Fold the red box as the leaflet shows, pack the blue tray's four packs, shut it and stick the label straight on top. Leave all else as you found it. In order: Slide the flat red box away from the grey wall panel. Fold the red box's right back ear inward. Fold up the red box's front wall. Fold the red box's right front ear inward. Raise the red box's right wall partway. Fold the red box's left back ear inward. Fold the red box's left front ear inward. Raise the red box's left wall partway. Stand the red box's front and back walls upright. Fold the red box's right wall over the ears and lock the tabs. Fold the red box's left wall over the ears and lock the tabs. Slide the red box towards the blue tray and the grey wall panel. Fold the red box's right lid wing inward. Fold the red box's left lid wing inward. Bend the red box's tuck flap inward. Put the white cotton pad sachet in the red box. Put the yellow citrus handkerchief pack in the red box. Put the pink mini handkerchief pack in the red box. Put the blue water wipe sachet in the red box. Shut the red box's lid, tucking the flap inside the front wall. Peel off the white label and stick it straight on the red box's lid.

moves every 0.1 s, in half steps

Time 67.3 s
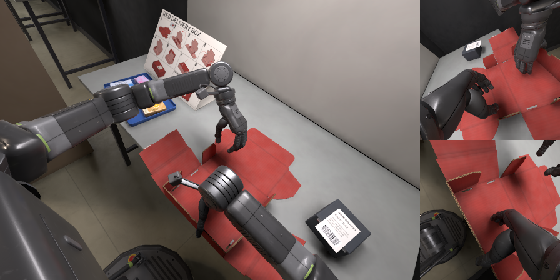C551 R512647295487589456523546586096t516492623i521606624m503609625r487607622l472604602e568604239 L527627348485597483422499563036t515479624i521428626m504428625r488427622l472425609e446599356

R498518493492500500500m501502499 L483500537483508516500
R497520491m501502500 L481510549474508523500
Rm501501501 L487524548472504525500
R497516489493500502500t499501500 L491534535474502523500
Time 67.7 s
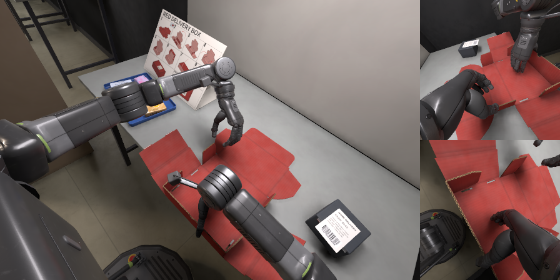C551 R512647295488589455524546585096t516491623i521606624m503608624r487607622l472604602e568604240 L524629356472591469425499566036t515479624i521428626m504428625r488427622l472425609e455594353

Rm501502502 L492536525480500519500
Rm501502502 L487538509488500513500
L481542492
Rm501501502 L476546482
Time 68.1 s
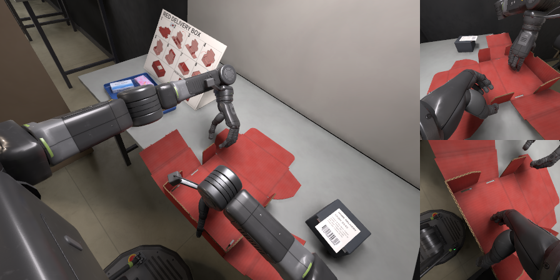C551 R513647295488589456524546586096t516491623i521606624m504608624r487607622l472604602e568604240 L521637358463584461425498566036t515479624i521428626m504428625r488427622l472425609e464592348

L477542480500500500500
L484532483
Rm501501502
hold
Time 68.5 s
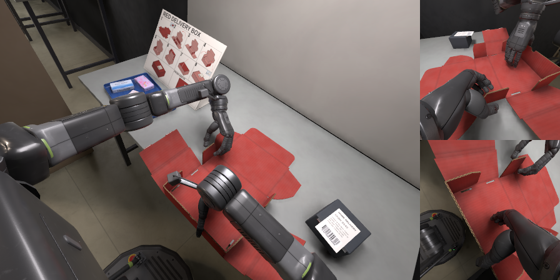C551 R512647295488589456524545586096t515491622i521606624m504607625r487607622l472604602e568604240 L518644355463584460425498567036t515479624i521428626m504428625r488427622l472425609e457600350

hold
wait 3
Rm501501501 L499498498
hold
Lt500499500i500503500m500502500r500502500l500501500
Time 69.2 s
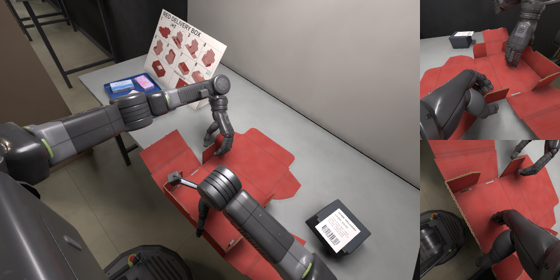C551 R512647295489589456524545586096t515491622i521606624m504607625r487607622l472604602e568604240 L518643355463584460425498566036t515479624i521428626m504428625r488427622l472425609e457600350

Lt500495500i500506500m500505500r500506500l500504500
Rm501500501 L501498498m500505500l500504500
Lt500496500i500506500m500505500r500506500l500505500
L503498497t500496500i500506500m500505500r500506500l500505500
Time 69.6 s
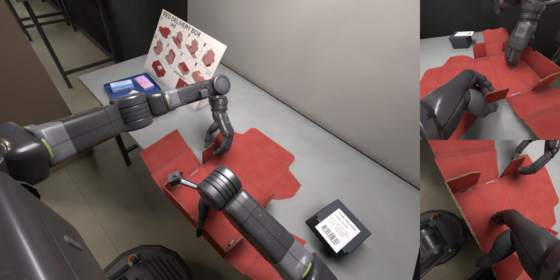C551 R512647295488589456524545586096t515491622i521606624m504607625r487607622l472604602e568604240 L518643355463584460425498566026t515474624i521434626m504433625r488433622l472429609e457600350

Lt500496500i500506500m500505500r500506500l500505500
L504498495t500496500i500506500m500505500r500506500l500506500
Lt500496500i500506500m500505500r500506500l500506500
Lt500496500i500506500m500505500r500506500l500506500
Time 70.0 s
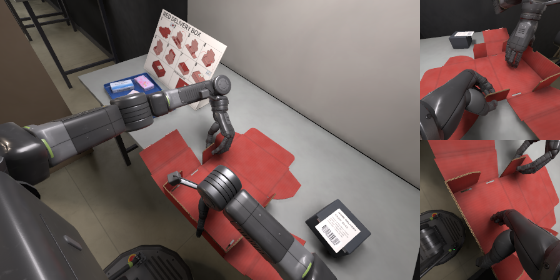C551 R512647295488589456524545586096t515491622i521606624m504607625r487607622l472604602e568604240 L519643355463584460425498566014t515470624i521441626m504439626r488441622l472436610e457600350

Rm500500502 L501498496t500495500i500507500m500505500r500506500l500506500
Lt500495500i500506500m500506500r500506500l501506500
Rm500499502 L500494494505500497500t500495500m500506500l501506500
L495492490511500491500t500495500m500505500l500505500
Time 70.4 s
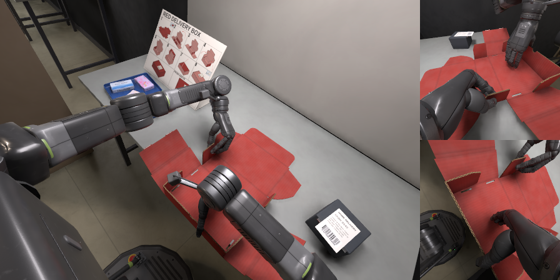C551 R512647295488589456524545586096t515491622i521606624m504607625r487607622l472604602e568604240 L519643354463585461425498566003t515465625i521448626m504446626r487447623l473444610e457600350

L488486484518500482500t501488496i499508497m500502498r500503498l500507500
L483482480524500476500t504475489i498516493m500505496r501506497e412522528
L480478477529500473500t506463479i497522489m501509494r501507497
L478478475532498472500
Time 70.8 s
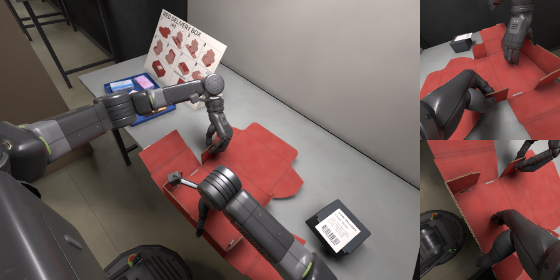C551 R512647295488589456524545586096t515491622i521606624m504606626r487607622l472604602e568604240 L517641352476594475425498566000t514462624i522450626m504448624r487448622l472450610e441605355

L479476473530500471500t506464480i497523488m501510495r501507497
Rm500501501 L477478472530500471500r502508496
L478482470532500470500i497524487
L478486470532500470500m499509495
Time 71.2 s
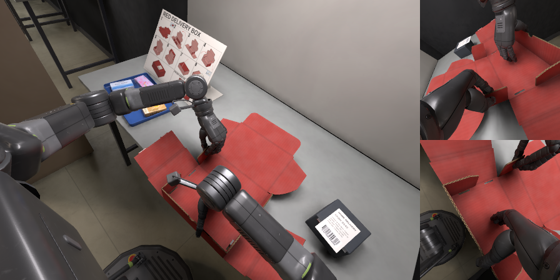C551 R512647295489589456524545586096t515490622i521606624m505603626r487607622l472604602e568604240 L513638348495600495424500565000t514461624i521450626m506449624r488449622l472451610e426607357

Rm499505500 L478490470532502470500r501505497
L478492470532500472500
Rm499506500 L476496470532500472500
Rm498507501 L476498468532500472500
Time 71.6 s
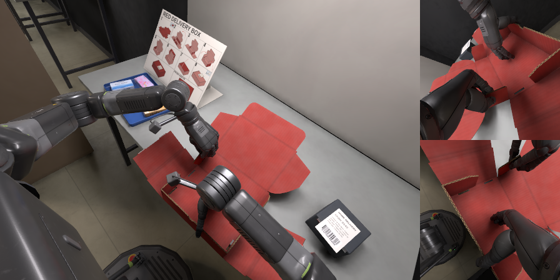C551 R512647295489589456523545586096t515490622i521606624m505603625r487607622l472604602e568604240 L509637344514598516424501565000t514461624i521450626m505449624r488449621l472451610e412609357

L476502470532502470500
Rm498508501 L478504470532502470500
Rm498509500 L478508470532500470500
L480510471532500472500
